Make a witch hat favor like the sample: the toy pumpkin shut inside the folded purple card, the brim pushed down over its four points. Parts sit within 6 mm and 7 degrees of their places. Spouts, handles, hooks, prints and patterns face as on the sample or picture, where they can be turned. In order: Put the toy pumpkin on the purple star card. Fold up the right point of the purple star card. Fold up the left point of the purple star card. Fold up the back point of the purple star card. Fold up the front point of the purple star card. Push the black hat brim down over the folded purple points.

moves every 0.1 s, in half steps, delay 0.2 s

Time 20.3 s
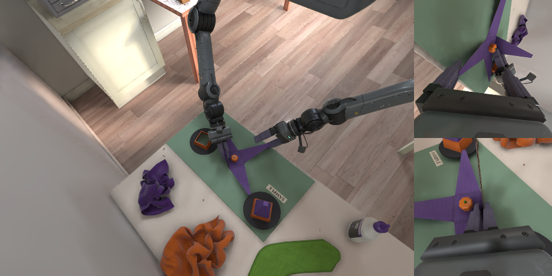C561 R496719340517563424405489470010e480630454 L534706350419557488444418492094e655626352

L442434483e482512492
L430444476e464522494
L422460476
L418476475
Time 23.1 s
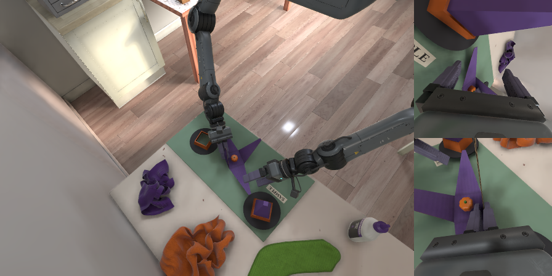C561 R496719340517563424405489470010e480630454 L519706308419557488443418492094e639628332

L502500501
hold
hold
L485500499
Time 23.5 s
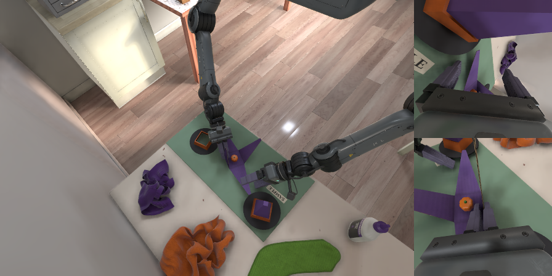C561 R496719340517563424405489470010e480630454 L518709307419557488443418492094e636629333

L470500496
L463500496
L467496497
L480476504
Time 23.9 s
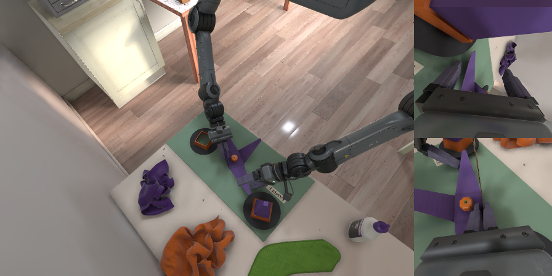C561 R496719340517563424405489470010e480630454 L513709306419557488443418492094e634630332

L492452512
L492434529e527494507
L487428546
L481436563
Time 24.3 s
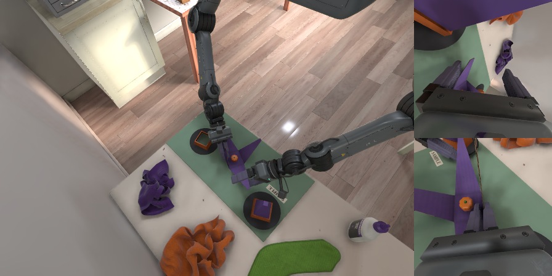C561 R496719340517563424405489470010e480630454 L509703307419557488443418492094e632630331

L478448573
L475466582
L474484584
L479496569
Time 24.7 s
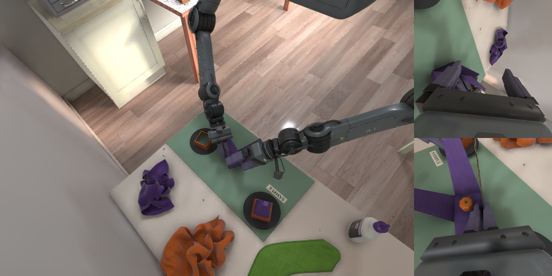C561 R496719340517563424405489470010e480630454 L505689320419558488443418492094e636631335

L486502548
L494504523
L500502506
L508500484
